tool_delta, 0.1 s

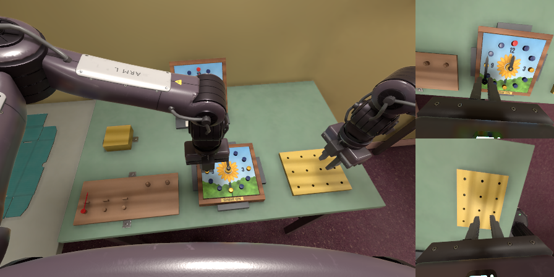R 359 548 282, 0 100 0, 31 0 -95, 23. L -4 552 263, 0 100 -1, 100 1 10, 12. Base. Head 0 56. Camera 660, 0 83 56, 100 0 0

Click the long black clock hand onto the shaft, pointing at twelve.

R500500500500500500500 L513546499500500501488 B500500500 E500500
